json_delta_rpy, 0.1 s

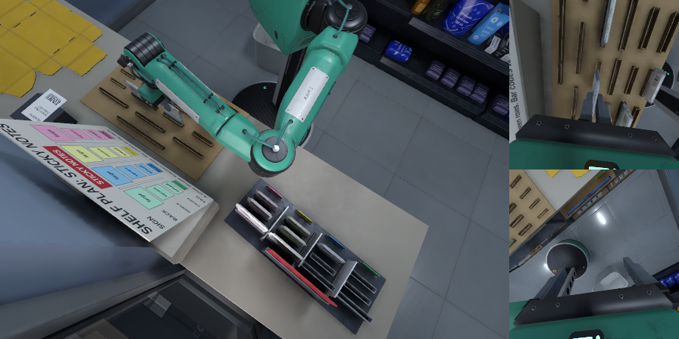R 378 -442 339, 0 1 -100, 0 -100 -1, 110. L 560 112 126, 1 0 -100, -91 -42 0, 7. Base. Camera 592 594 795, -23 -24 -94, -86 51 8

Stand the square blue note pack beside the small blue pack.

{"right": {"position": {"x": -0.2, "y": 0.4, "z": 0.2}}, "left": {"position": {"x": -5.9, "y": 22.5, "z": 6.2}, "grip": 0.00}}
